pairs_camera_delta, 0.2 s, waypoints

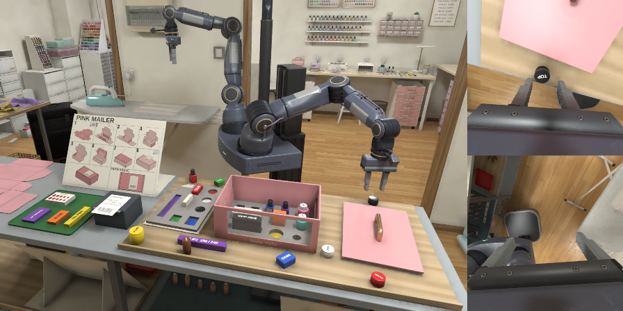R -312 -492 1686, 0 92 40, -27 -38 88, 110. L 509 114 1186, 0 92 40, -100 -2 3, 45. Base. Camera 655, 0 -92 -40

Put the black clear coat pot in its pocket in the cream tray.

R: position x=-1 y=+0 z=+0 | L: position x=+8 y=+13 z=+7 rotation rx=+0.0 ry=+0.1 rz=-0.3 | base forward=+0 left=+0 turn_left=+0.0
